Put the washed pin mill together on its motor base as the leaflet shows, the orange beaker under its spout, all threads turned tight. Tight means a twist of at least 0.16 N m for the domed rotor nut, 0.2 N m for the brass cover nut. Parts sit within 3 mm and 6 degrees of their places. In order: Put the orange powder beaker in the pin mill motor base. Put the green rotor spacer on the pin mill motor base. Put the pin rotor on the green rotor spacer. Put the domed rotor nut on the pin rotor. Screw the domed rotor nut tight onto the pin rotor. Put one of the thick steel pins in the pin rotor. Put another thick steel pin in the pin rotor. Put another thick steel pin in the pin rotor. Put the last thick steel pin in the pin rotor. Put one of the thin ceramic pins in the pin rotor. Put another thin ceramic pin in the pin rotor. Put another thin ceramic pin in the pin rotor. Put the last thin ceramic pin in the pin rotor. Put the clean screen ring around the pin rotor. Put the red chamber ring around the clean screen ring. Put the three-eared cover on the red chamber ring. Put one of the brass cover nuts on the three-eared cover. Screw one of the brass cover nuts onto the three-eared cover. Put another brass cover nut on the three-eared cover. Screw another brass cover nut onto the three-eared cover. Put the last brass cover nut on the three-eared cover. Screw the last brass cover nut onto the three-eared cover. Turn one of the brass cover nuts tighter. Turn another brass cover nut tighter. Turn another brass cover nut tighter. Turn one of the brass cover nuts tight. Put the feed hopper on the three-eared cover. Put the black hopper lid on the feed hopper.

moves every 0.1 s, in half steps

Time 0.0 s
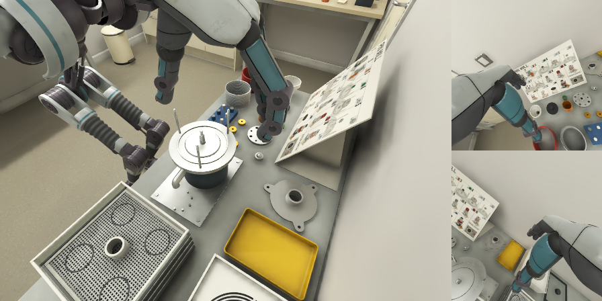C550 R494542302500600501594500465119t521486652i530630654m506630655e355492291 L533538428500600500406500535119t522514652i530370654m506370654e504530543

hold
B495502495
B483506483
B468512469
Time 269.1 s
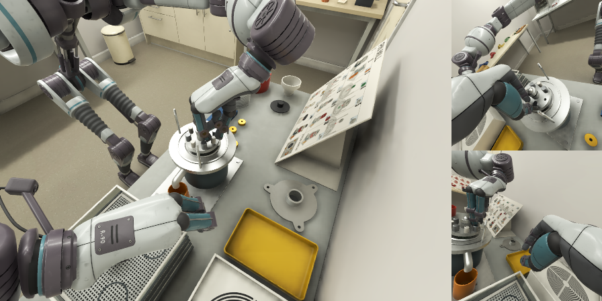C550 R481590283536587533589458516015t521540653i530576654m506575654e333544290 L490588336495600493593507537000t521456653i524430655m509444579e498549453

L501500502500502500500i500499500
L503500503500498500500
L505500502t501500500i500499500
Lt500501500i500499500
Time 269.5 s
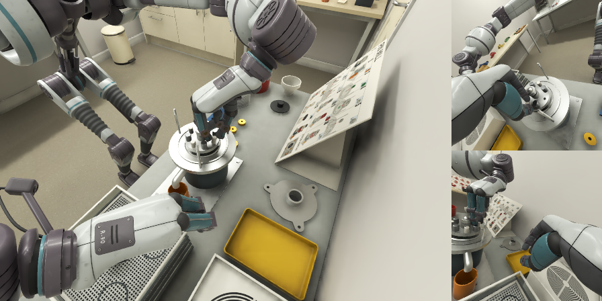C550 R481590283536587533589458516015t521540653i530576654m506575654e333544290 L491588336495600493592507538001t522458653i524428655m509444579e498549453

L503502501t500504500i499496500
Lt500503500i500496499
L504498498500502500500t500501500
L502492495t500499500
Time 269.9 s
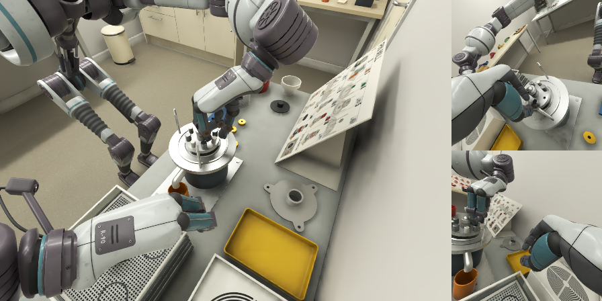C550 R482590283536587533589458516015t521540653i530576654m506575654e333544290 L492588336495600493593507537006t521461653i524425654m509444579e498549453

L500486496
L499482498i499499500m500500502e497482499
L500486500t500501500m500499505e498484501
Lm500501505
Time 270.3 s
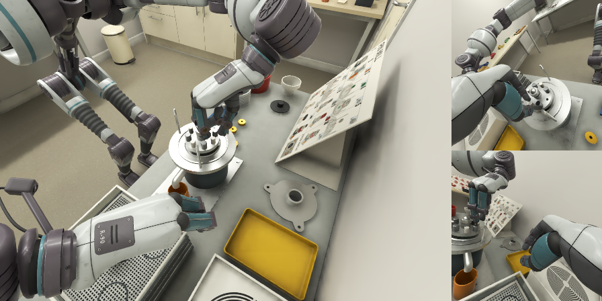C550 R481590283536587533589458516015t521540653i530576654m506575654e333544290 L492585336495600493593507537006t521460653i524423654m509444582e497546452

Lm500501509
L502502499m500500505
L502498499m499498504
L500486500m499500503
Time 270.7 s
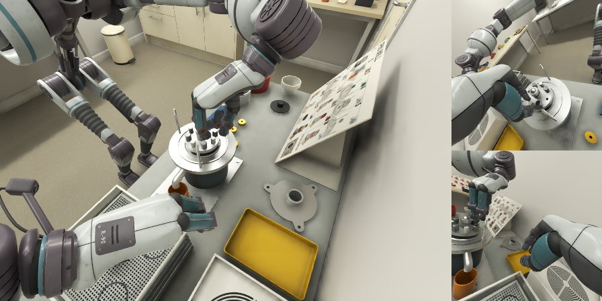C550 R482590283536587533589458516015t521540653i530576654m506575654e333544290 L492585336495600493593507537007t521461653i524423654m509444589e497547452

L499470503500498500500t500503500i500497500m500500502
L500452511500496500500m500500502
L501442523500490500500m500501502
L503446542503478501500e521466560
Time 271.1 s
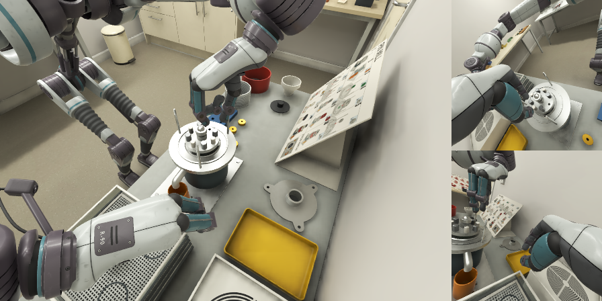C550 R481590283536587533589458516015t521540653i530576654m506575654e333544290 L492576338496600493591507540010t521464653i524421654m508445592e498543455

L504458555503468503500e528468586
L506474560503464503500e528478601
L504486561503462503500e525486600
L503498559502462504500e521490602
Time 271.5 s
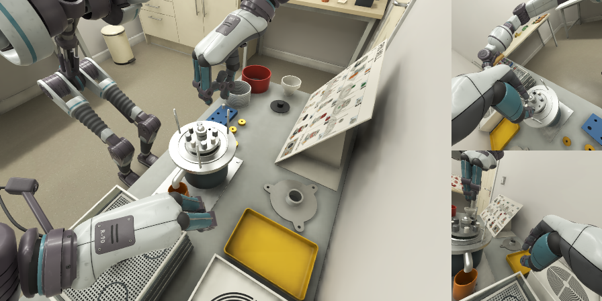C550 R482590283536587533589458516015t521540653i530576654m506575654e333544290 L493570352496600495576506565010t521464653i524420654m508446593e503537474

L503506559502462506500e517496601
L503514559502462506500e513498597
L503520558502462504500e508494595
L504524555502462504500e503492594
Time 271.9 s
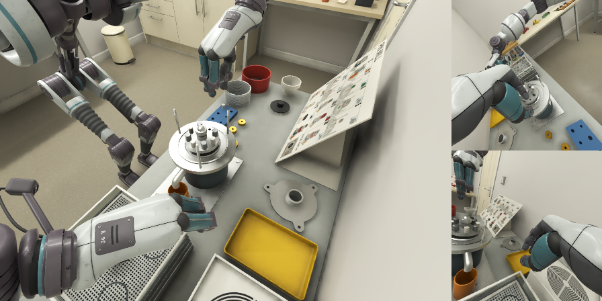C550 R482590283536587533589458516015t521540653i530576654m506575654e333544290 L493573362495600495558507581010t521464653i524420654m508446593e506536494

L504526555502462504500e500494587
L503532553501462506500e497494584
L502534551500462504500
L504534550500462504500
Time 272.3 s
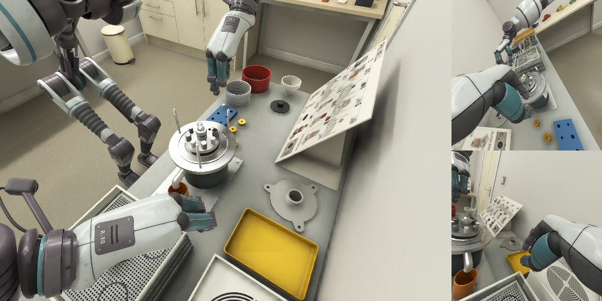C550 R482590283536587533589458516015t521540653i530576654m506575654e333544290 L494580375493600494529508595010t521464653i524420654m508446593e505534512

L501536549502464504500
L502536547500464504500e486486565
L502536547500462504500
L501538549500462504500
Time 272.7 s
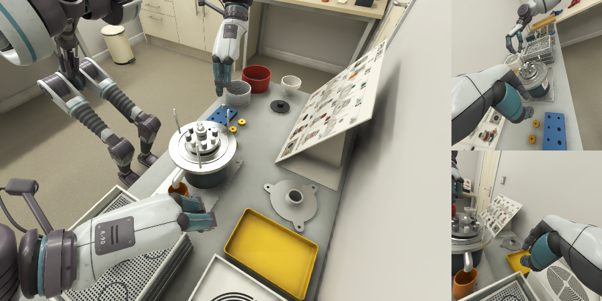C550 R481590283536587533589458516015t521540653i530576654m506575654e333544290 L494588385492599492502508600010t521464653i524420654m508446593e502532527

L501538549500462504500
L503538549500462504500
L503536549499462503500
L501536549499462503500e482500551
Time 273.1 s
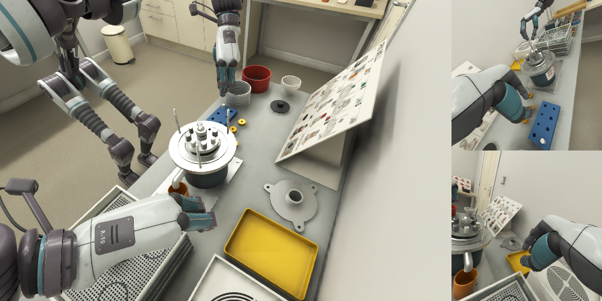C550 R482590283536587533589458516015t521540653i530576654m506575654e333544290 L495596395492599489474509596010t521464653i524420654m508446593e499532539

L501536549499462503500e484504548
L502534551499464503500e485516546
L503534553499470503500e484524550
L502530551499480503500e483522546
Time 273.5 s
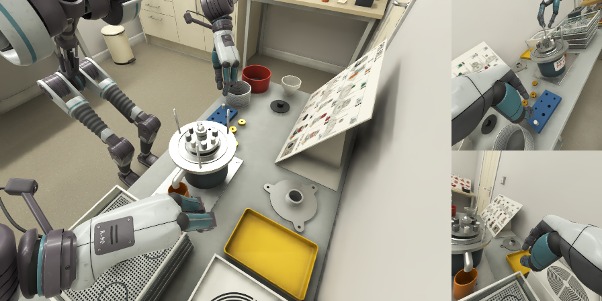C550 R481590283536587533589458516015t521540653i530576654m506575654e333544290 L495602404493599486453509588010t521464653i524420654m508446593e496535549

L503520542501488502500
L502510525
hold
L500502500500500500500
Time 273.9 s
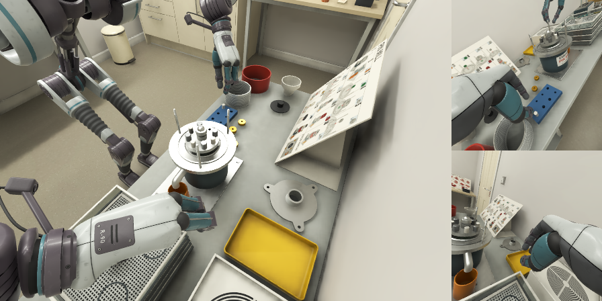C550 R481590283536587533589458516015t521540653i530576654m506575654e333544290 L496605410493599485449509585010t521464653i524420654m508446593e493537555

hold
hold
L500518500
L498538501500498500500
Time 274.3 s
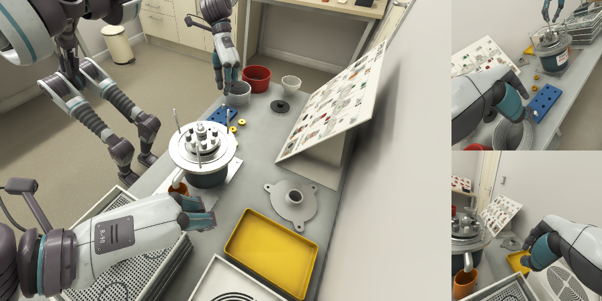C550 R481590283536587533589458516015t521540653i530576654m506575654e333544290 L496608410493599485448509585010t521464653i524420654m508446593e493538555

L499556503
L499560503500498500500e507524495
L501554502500498500500
L500540500
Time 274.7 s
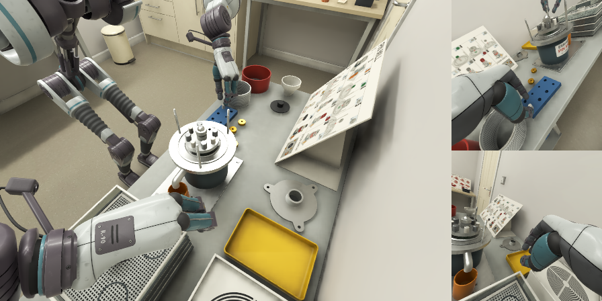C550 R482590283536587533589458516015t521540653i530576654m506575654e333544290 L496619411493599485447509584010t521464653i524420654m508446593e495543554

L500530500
L498520501t500499500
L500510500500502500500t500495500i500503500
L500502500500504500500
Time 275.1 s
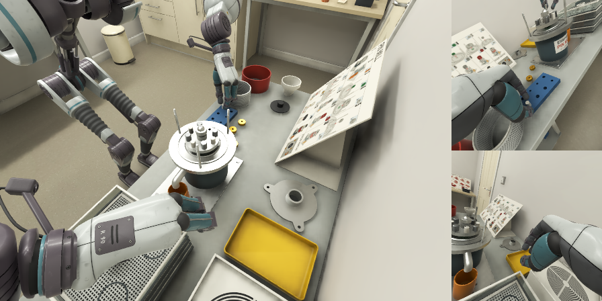C550 R482590283536587533589458516015t521540653i530576654m506575654e333544290 L496623411493599485447509585009t521462653i524421654m508446593e495545553

hold
Lt500497500i500503500
Lt500497500
Lt500497500i500503500
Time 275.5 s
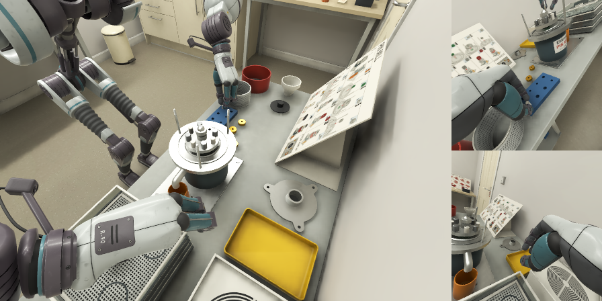C550 R481590283536587533589458516015t521540653i530576654m506575654e333544290 L496623411492599485448509585001t521457653i524425654m508446593e495545553

Lt500497500i500503500
Lt500497500i500503500
Lt500501500i500499500
Lt501496499i501504499m500500499
Lt501490497i502510497m500501496
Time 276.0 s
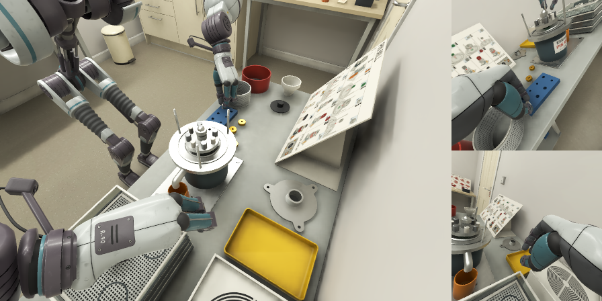C550 R481590283536587533589458516015t521540653i530576654m506575654e333544290 L496623411493599485448509585000t521456653i524426655m508446593e495545553

Lt501487496i502513496
Lm500500496
Lt501487496m500500496
Li502512496m500500496
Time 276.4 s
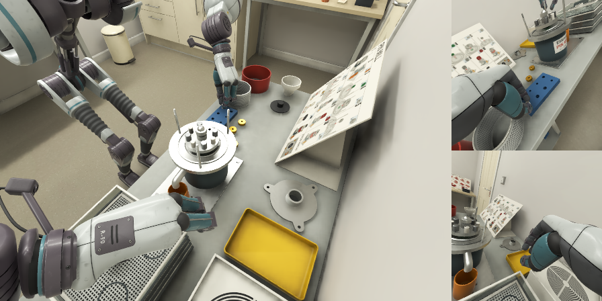C550 R481590283536587533589458516015t521540653i530576654m506575654e333544290 L496623411493599485448509585000t521454653i524428654m508446587e495545553

L500498500t502488496m500500496
L500488500m500500496
L499474498
Re499500498 L499456487m500500496e501472491
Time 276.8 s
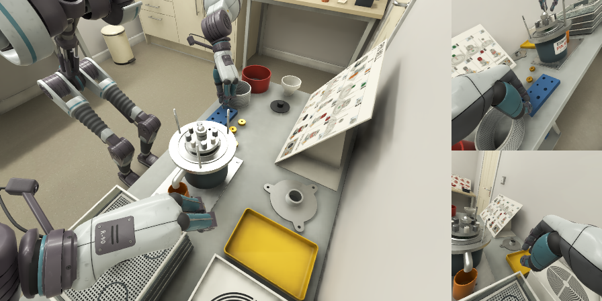C550 R482590283536587533589458516015t521540653i530576654m506575654e333544290 L496620411493599485449509585000t521454653i525428654m509446582e495544554

Re500498500 L497442473500502500500e505462476
L494430450500506500500e513454453
L491426432500510500500m500498499
L490420420500512500500
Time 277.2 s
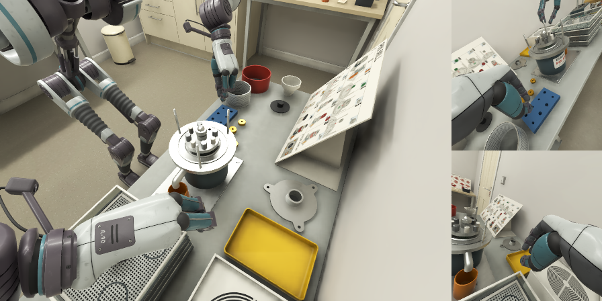C550 R481590284536588533589458516015t521540653i530576654m506575654e333544290 L495608403492599485451509587000t521454653i525428654m509446579e497535546

L491424417500512500500
L491424417500512500500e513450418
L491426417500512500500e509450420
L489430413500512500500e508454421
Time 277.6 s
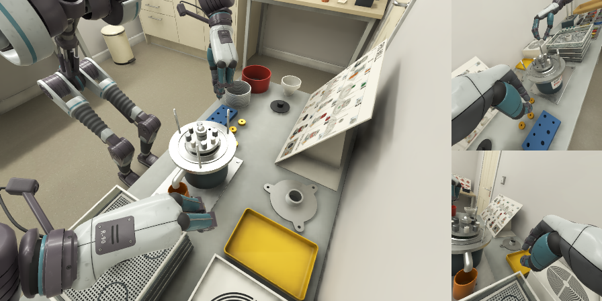C550 R482590283536588533589458516015t521540653i530576654m506575654e333544290 L492590384491599487460509591000t521454653i525428654m509444579e500525529

L488434411499512498500
L488444405499510498500
L488458401498510501500e503478405
L488482401498510501500
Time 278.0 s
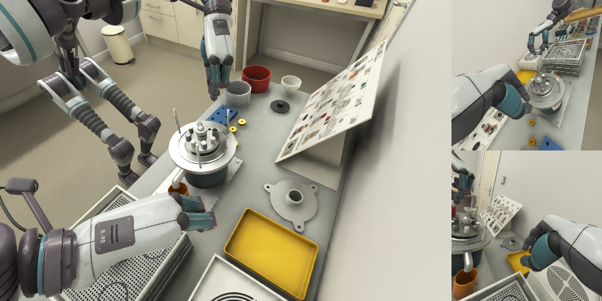C550 R481590283536588533589458516015t521540653i530576654m506575654e333544290 L490578364490599488468508594000t521454653i525428654m509444579e502519509

L490504409497508499500
L491524432497506499500
L495534457
L498534481e501508478
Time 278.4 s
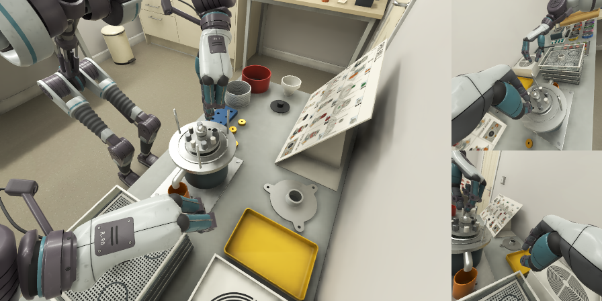C550 R481590283536587533589458516015t521540653i530576654m506575654e333544290 L488582349489599488472509596000t521454652i525428654m509444579e502521494

L500528496e501504491
Le502506499
L500506500500500500500
L500500500
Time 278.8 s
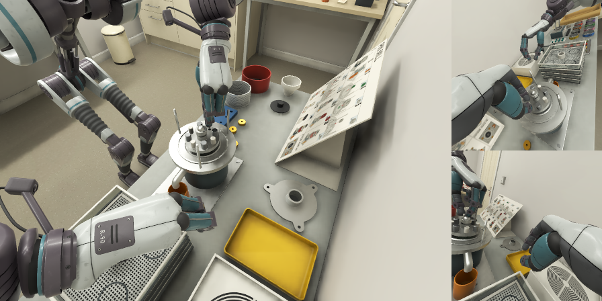C550 R481590283536587533589458516015t521540653i530576654m506575654e333544290 L488585348489599487472509596000t521454653i525428654m509444579e503522493

hold
hold
L500500500503500501500t503488496
L499502498503500503500
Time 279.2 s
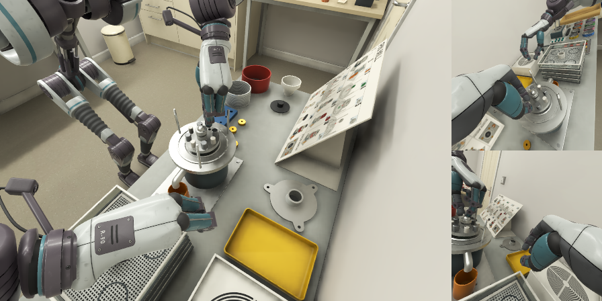C550 R481590283536587533589458516015t521540653i530576654m506575654e333544290 L488585348489599488472509596000t521454652i525428654m509444579e503522493

L499504498
L500508500
L500508500
L500508500
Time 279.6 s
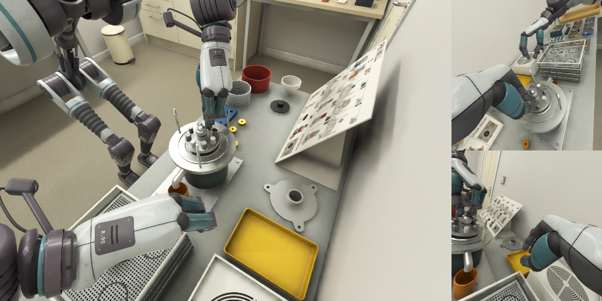C550 R481590283536587533589458516015t521540653i530576654m506575654e333544290 L487587348488599489472507596000t522454652i525428654m509444579e503523492

L500506500
L500500500
hold
hold
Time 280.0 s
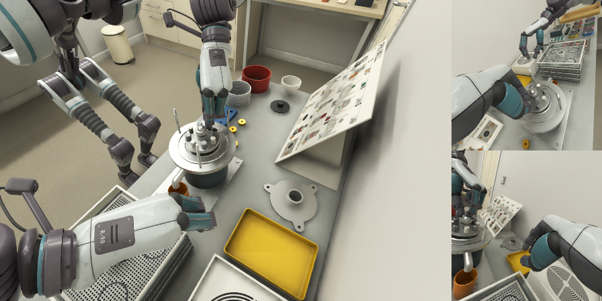C550 R481590283536587533589458516015t521540653i530576654m506575654e333544290 L487587348488599489472508596000t522454652i525428654m509444579e503523492

hold
hold
hold
hold
L500498500
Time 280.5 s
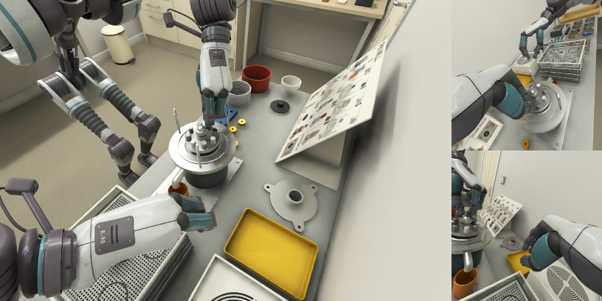C550 R481590283536587533589458516015t521540653i530576654m506575654e333544290 L487587348488599489472508596000t522454652i525428654m509444579e503523492

L500496500
L502494499
L503496497
L501500497
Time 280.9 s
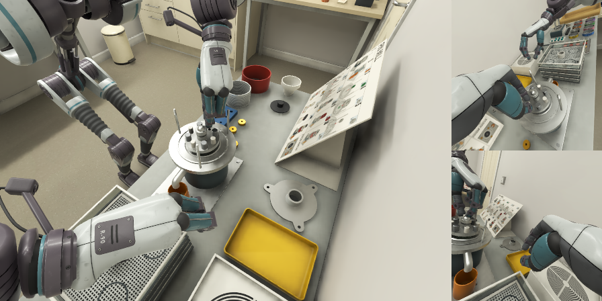C550 R481590283536587533589458516015t521540653i530576654m506575654e333544290 L488586348488599489472508596000t522454652i525428654m509444579e503523492

hold
L500504500
L500506500
L500508500
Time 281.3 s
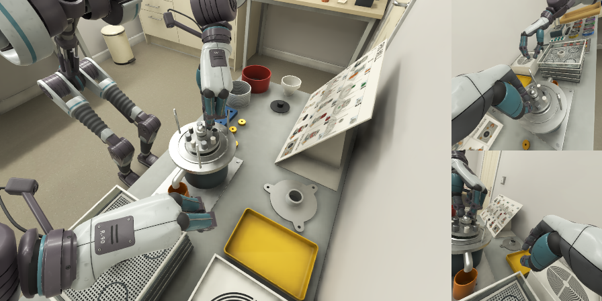C550 R481590283536587533589458516015t521540653i530576654m506575654e333544290 L488587348488599489472508596000t522454652i525427654m509444579e503524492

L500508500
L500508500
L500500500
hold
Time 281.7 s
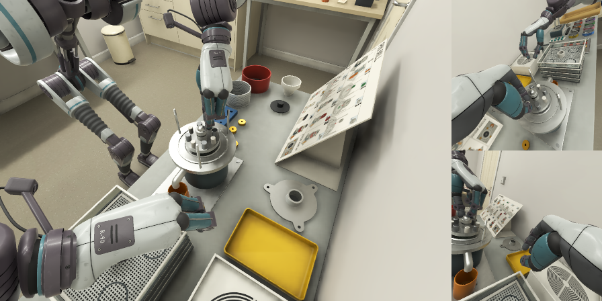C550 R481590283536587533589458516015t521540653i530576654m506575654e333544290 L488587348488599489472508596000t522453652i525427655m509444579e503524492

hold
hold
hold
Lt503490497i502513496
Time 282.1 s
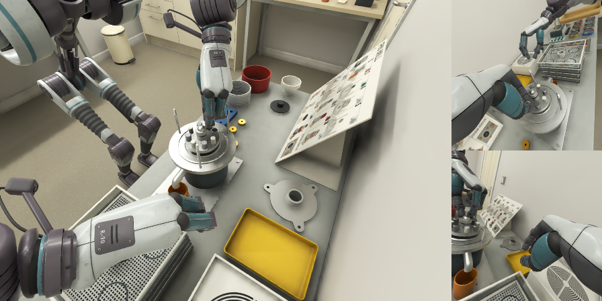C550 R481590283536587533589458516015t521540653i530576654m506575654e333544290 L488587348488599489472508596000t522453652i525427655m509444579e503524492

hold
L502498499
L500494500
hold
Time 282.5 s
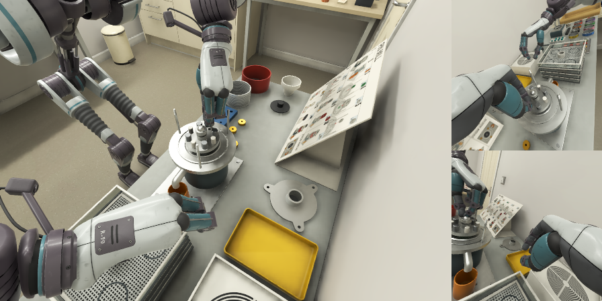C550 R482590283536587533589458516015t521540653i530576654m506575654e333544290 L488586347488599489472508596000t524449651i526433653m509444579e503524492

L496500502t499493498
Lt499492497
L498502501t498506502i499494502m500502510
L500502500t498502502i499498502m500502514
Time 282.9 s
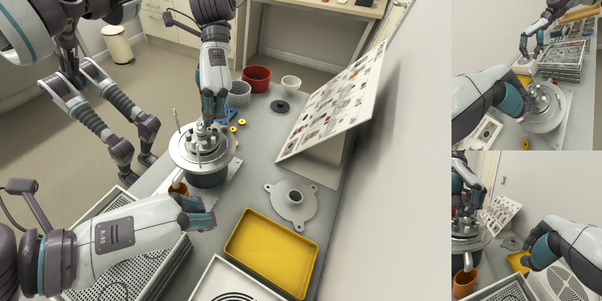C550 R481590283536587533589458516015t521540653i530576654m506575654e333544290 L487586348488599489472507596000t522451652i525431654m509446585e503524492

Lt498501502
Lt499497500i500504500
Lt500498500i500504500
Lt501494498i501506498m500500499
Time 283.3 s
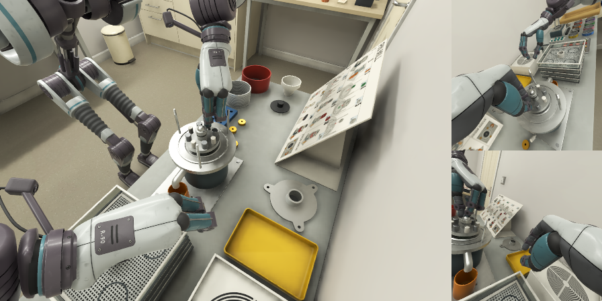C550 R481590283536587533589458516015t521540653i530576654m506575654e333544290 L487586348488599489472507596000t521451653i525432655m509446593e503524492

Lt501488496i502511496m500500496
Lt501489497i501509497
Lt500497499i500502499m500500496
Lm500500496
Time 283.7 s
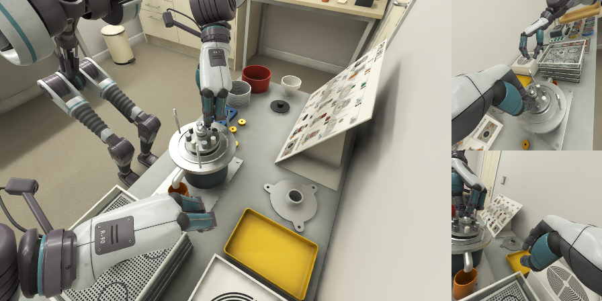C550 R481590283536587533589458516015t521540653i530576654m506575654e333544290 L487586348488599489472507596000t521449653i525433655m509446588e503524492

Li501502499m500500496
Lm500499497
Lt501498499m500499499
hold
L500492500m500500501
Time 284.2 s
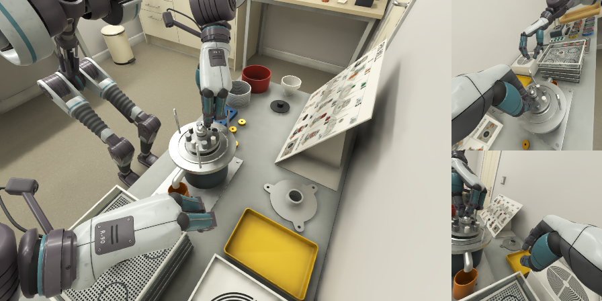C550 R481590283536587533589458516015t521540653i530576654m506575654e333544290 L487586348488599489472508596000t521450653i525433655m509445584e503524492

L500480500
L502462504
L503446507500502500500
L512440528501510497500e496484528
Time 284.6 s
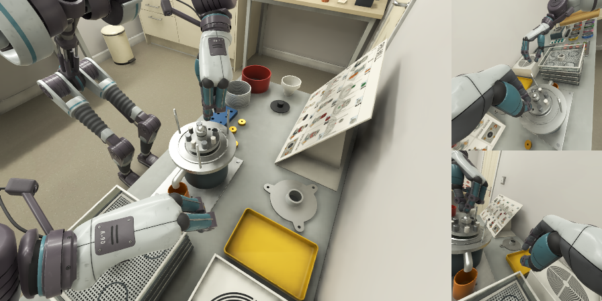C550 R481590283536587533589458516015t521540653i530576654m506575654e333544290 L487579348488599489472508596000t521450653i525433655m509445585e503522493

L522446556503522497500e500494552
L533468582505530496500
L537498593505536496500
L537532593505538496500e511556571
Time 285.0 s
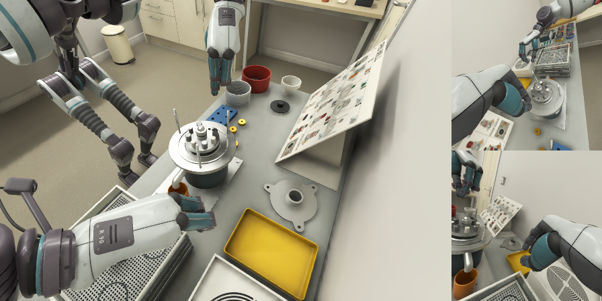C550 R481590284536587533589458516015t521540653i530576654m506575654e333543290 L493572363490599493492506599000t521450653i525433655m509445585e504525507

L533556584505538496500
L529572574504538494500
L526582567504538494500
L521590560504538494500e504562535
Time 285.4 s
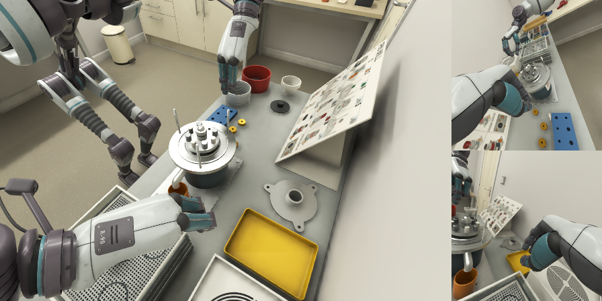C550 R481590283536587533589458516015t521540653i530576654m506575654e333544290 L499583378493600497516504599000t521450653i525433655m509445585e505538519

L517594551502538495500e503556523
L516596543502536495500e503558516
L512598534502536495500e503556503
L509590527502528495500e502548504
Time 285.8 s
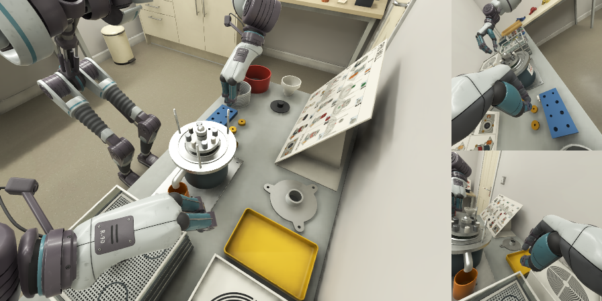C550 R481590283536587533589458516015t521540653i530576654m506575654e333544290 L503606389498600499545502589000t521450653i525433655m509445585e506551522

L504576516500518496500e501538502
L503558507501510497500e500528500
L501540502e500518500
L500524500500500500500e500510500
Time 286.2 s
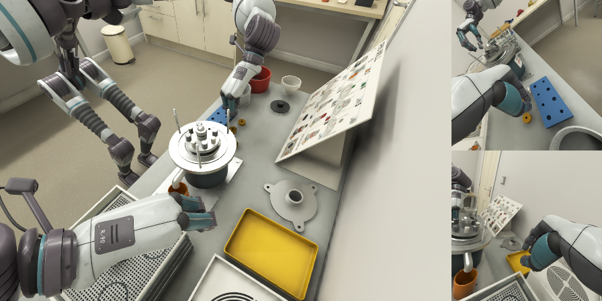C550 R482590283536587533589458516015t521540653i530576654m506575654e333544290 L504619392500600500553500585000t521450653i525433655m509445585e506557522

hold
hold
hold
L500502500
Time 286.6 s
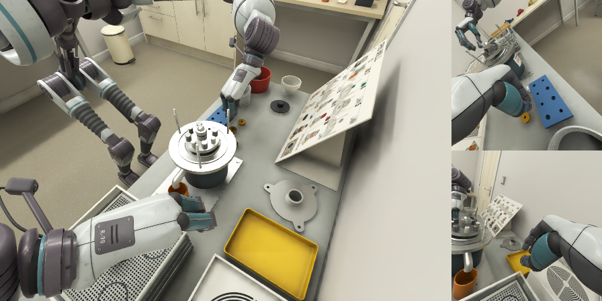C550 R481590283536587533589458516015t521540653i530576654m506575654e333544290 L504620392500600499553501585000t521450653i525433655m509445585e506558522

L500506500
L500510500
L500512500
L500512500
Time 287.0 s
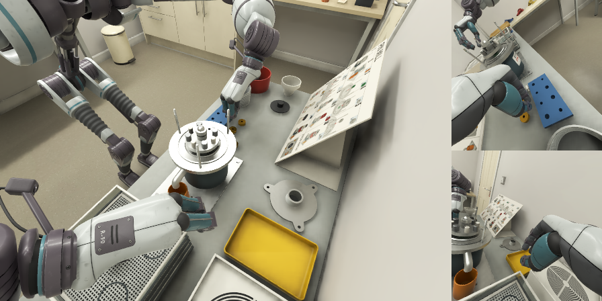C550 R481590283536587533589458516015t521540653i530576654m506575654e333544290 L504622391500600500553501585000t521450653i525433655m509445585e506558522

L500510500
L500510500
L500510500
L500510500
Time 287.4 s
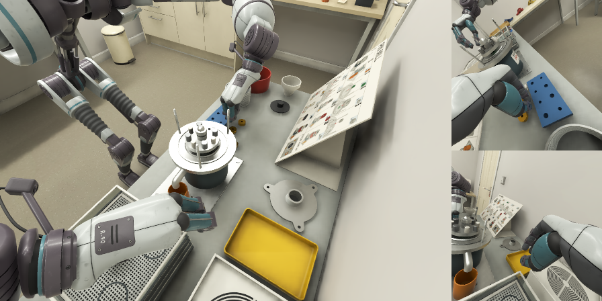C550 R481590283536587533589458516015t521540653i530576654m506575654e333544290 L504624391500600500553501585000t521450653i525433655m509445585e506560522

L500510500
L500510500
L500510500
L500508500
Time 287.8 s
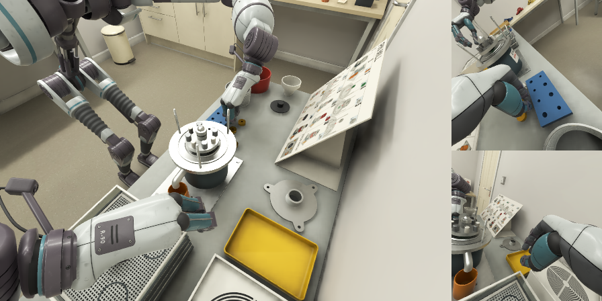C550 R481590283536587533589458516015t521540653i530576654m506575654e333544290 L504626391500600500553501585000t521450653i525433655m509445585e506561522

hold
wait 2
L498500501
L494500502
L492500506
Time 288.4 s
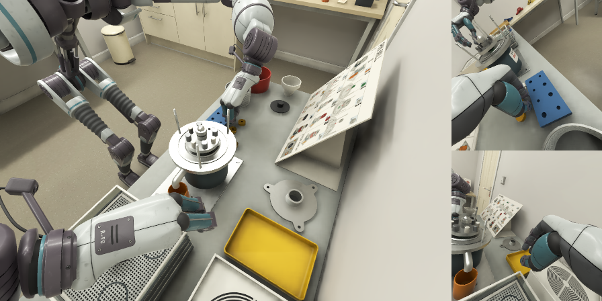C550 R481590283536587533589458516015t521540653i530576654m506575654e333544290 L504626392500600500553501585000t521450653i525433655m509445585e506561522

L492500506
L492500506
L492500506e499492507
L490500507
